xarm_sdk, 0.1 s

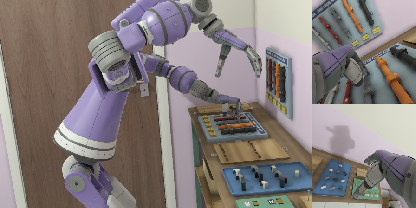R 421 -414 359, 0 0 -100, 96 -29 0, 96, tips 15 -12 123, 21 106 124, 4 106 125, -13 107 122. L 540 210 27, 35 -9 -93, -94 -1 -35, 0, tips 21 -44 80, 17 -48 124, 7 -43 74, -10 -40 66. Base. Camera 154 -1756 626, 1 97 -25, 100 -3 -8
right.set_servo_cartesian([420.7, -414.4, 358.5, 179.9, -0.3, 73.0])
right.set_gripper_position(850)
right.move_thumb(15.0, -12.0, 123.1)
right.move_index(21.1, 105.6, 124.2)
right.move_middle(4.0, 106.3, 125.3)
right.move_ring(-12.5, 106.7, 121.6)
left.set_servo_cartesian([539.9, 209.7, 26.5, -159.6, -5.1, -91.4])
left.set_gripper_position(0)
left.move_thumb(21.3, -44.1, 80.2)
left.move_index(17.3, -47.7, 124.4)
left.move_middle(6.5, -43.1, 74.1)
left.move_ring(-10.4, -40.2, 65.8)
base.move(0.0, 0.0, 0.0)

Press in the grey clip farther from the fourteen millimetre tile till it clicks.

right.set_servo_cartesian([422.5, -413.7, 358.9, 179.9, -0.2, 73.0])
right.move_thumb(14.9, -12.0, 123.1)
left.set_servo_cartesian([539.3, 201.2, 31.4, -160.8, -4.9, -91.2])
left.move_thumb(21.3, -44.3, 80.1)
left.move_index(17.0, -48.1, 124.9)
left.move_middle(6.6, -43.1, 74.0)
left.move_ring(-10.4, -40.2, 65.7)
